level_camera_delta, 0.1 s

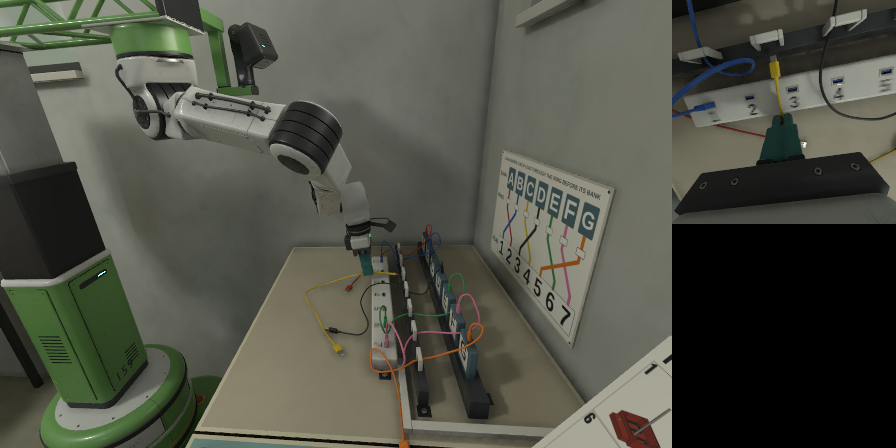R 64 454 791, 15 99 -1, -11 0 -99, 3. Base. Camera 514, -2 36 93, 100 6 0

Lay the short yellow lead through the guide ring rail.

R522499498500500500498 B500500500
